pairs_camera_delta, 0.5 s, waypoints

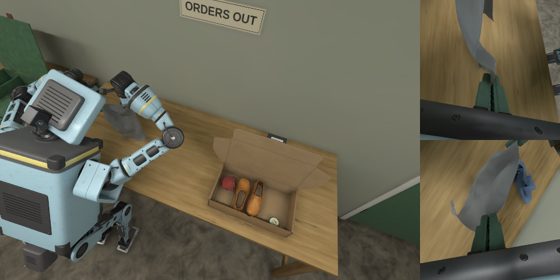R -432 -184 1032, -32 27 91, -40 -91 13, 2. L -623 -176 1158, 46 77 45, -57 64 -51, 2. Base. Camera 1071, 6 -60 -79

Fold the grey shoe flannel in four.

R: position x=+10 y=+7 z=+0 rotation rx=-6.1 ry=-0.1 rz=+14.8 grip=-1 | L: position x=+0 y=-17 z=-20 rotation rx=+5.5 ry=-6.3 rz=-1.2 grip=-2 | base forward=+0 left=+0 turn_left=+0.0
